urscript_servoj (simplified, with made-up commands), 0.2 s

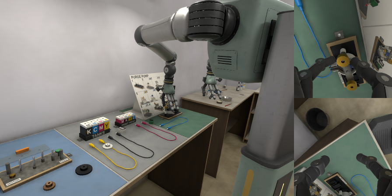R joints 106 56 -125 114 -66 -1 -24, 462 -313 147, 1 0 -100, -98 18 -1, 50, tips 0 -35 145, 23 103 129, 0 33 147, -23 101 131. L joints 86 9 -109 83 -70 -2 -16, 515 6 87, 0 -1 -100, 100 -2 0, 28, tips 0 24 145, 23 -97 135, 0 -22 146, -23 -92 138. Torso joints 835. Base. Camera -362 702 427, 82 -51 -26, -51 -86 7
right: servoj([1.8560, 0.9688, -2.1868, 1.9899, -1.1515, -0.0156, -0.4196])
right: rq_move(154)
right: set_thumb([0.000, -0.035, 0.145])
right: set_index([0.023, 0.103, 0.129])
right: set_middle([0.000, 0.033, 0.147])
right: set_ring([-0.023, 0.101, 0.131])
left: servoj([1.5022, 0.1526, -1.8946, 1.4568, -1.2202, -0.0347, -0.2774])
left: rq_move(199)
left: set_thumb([0.000, 0.024, 0.145])
left: set_index([0.023, -0.097, 0.135])
left: set_middle([0.000, -0.022, 0.146])
left: set_ring([-0.023, -0.092, 0.138])
set_torso([0.835])
set_base([0.000, 0.000, 0.0000])

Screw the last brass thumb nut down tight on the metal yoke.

right: servoj([1.8590, 0.9697, -2.1859, 1.9916, -1.1544, -0.0137, -0.4186])
right: set_ring([-0.023, 0.103, 0.129])
left: servoj([1.4660, 0.1635, -1.8342, 1.4511, -1.2677, -0.0771, 0.1675])
left: rq_move(198)
left: set_thumb([0.000, 0.023, 0.145])
left: set_index([0.023, -0.101, 0.130])
left: set_ring([-0.023, -0.097, 0.134])
set_torso([0.834])
set_base([0.000, 0.000, -0.0001])
